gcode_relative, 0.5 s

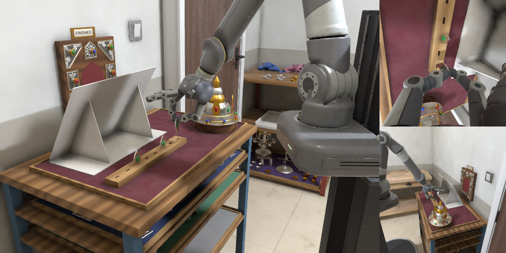R 460 -235 118, 44 -17 -88, 83 -31 47, 0, tips 0 3 168, 30 126 155, 0 22 180, -30 127 155. Base. Camera 409 871 486, 2 -94 -34, -100 -2 0

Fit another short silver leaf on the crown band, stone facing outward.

G91 G1 X-21.6 Y-17.4 Z11.4 A0.0 B-0.1 C6.0 S0.0
